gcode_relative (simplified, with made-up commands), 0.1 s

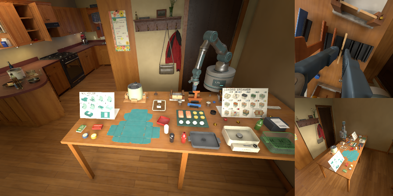R 361 -285 898, 0 -1 -100, -97 -25 0, 16. Base. Camera 1851 -239 1730, -76 -36 -55, -38 92 -7

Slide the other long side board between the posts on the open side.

G91 G1 X-1.2 Y1.9 Z-9.2
